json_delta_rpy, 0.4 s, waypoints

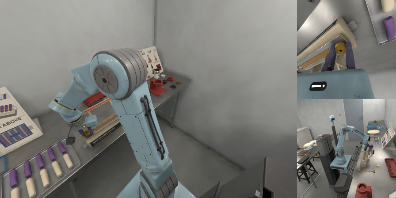R 450 107 80, 0 0 -100, 38 93 0, 25. Base. Camera -1 121 551, 53 -58 -62, -74 -68 0

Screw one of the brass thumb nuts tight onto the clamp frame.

{"arm": {"position": {"x": 7.0, "y": -7.2, "z": 2.4}, "rotation": {"roll": 0.3, "pitch": 0.0, "yaw": -50.2}, "grip": 0.00}}
